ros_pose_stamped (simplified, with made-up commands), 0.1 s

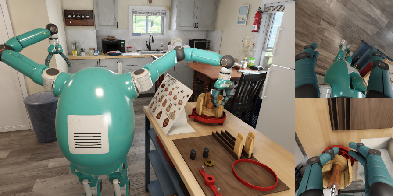R 37 -672 193, 0 2 -100, -21 98 2, 23, tips 0 -21 145, 12 20 147, -12 19 146. L 323 323 338, 0 -1 -100, 64 -77 0, 126, tips 0 75 145, 12 -74 147, -12 -74 147. Base. Camera -942 -246 605, 93 -2 -36, -2 -100 1
right_pose: {position: {x: 0.0372, y: -0.6719, z: 0.1934}, orientation: {x: -0.108, y: 0.994, z: 0.012, w: 0.002}}
right_gripper: {position: 0.0234}
right_thumb: {thumb_x: 0.0000, thumb_y: -0.0208, thumb_z: 0.1453}
right_index: {index_x: 0.0115, index_y: 0.0200, index_z: 0.1466}
right_middle: {middle_x: -0.0115, middle_y: 0.0195, middle_z: 0.1463}
left_pose: {position: {x: 0.3228, y: 0.3234, z: 0.3384}, orientation: {x: 0.941, y: 0.340, z: -0.001, w: 0.003}}
left_gripper: {position: 0.1261}
left_thumb: {thumb_x: 0.0000, thumb_y: 0.0751, thumb_z: 0.1454}
left_index: {index_x: 0.0115, index_y: -0.0740, index_z: 0.1466}
left_middle: {middle_x: -0.0115, middle_y: -0.0740, middle_z: 0.1466}
base: {forward: 0.0000, left: 0.0000, turn_left: 0.000}

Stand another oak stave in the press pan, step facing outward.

right_pose: {position: {x: -0.0149, y: -0.6911, z: 0.1904}, orientation: {x: -0.108, y: 0.994, z: 0.007, w: 0.000}}
right_gripper: {position: 0.0233}
right_thumb: {thumb_x: 0.0000, thumb_y: -0.0209, thumb_z: 0.1453}
right_index: {index_x: 0.0115, index_y: 0.0196, index_z: 0.1465}
right_middle: {middle_x: -0.0115, middle_y: 0.0196, middle_z: 0.1463}
left_pose: {position: {x: 0.3229, y: 0.3236, z: 0.3382}, orientation: {x: 0.940, y: 0.340, z: 0.000, w: 0.002}}
